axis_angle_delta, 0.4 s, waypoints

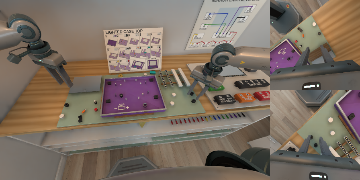R 441 -403 78, 0 1 -100, 80 60 1, 40. L 554 284 172, 0 0 -100, 47 88 0, 50. Base. Camera 130 -12 572, 63 -10 -77, -15 -99 0

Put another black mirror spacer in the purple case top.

right position: -0.6 -2.7 -5.2; rotation: -0.96 0.29 -0.03 0.6
left position: 0.0 0.0 0.0
base: 0.0 0.0 0.0
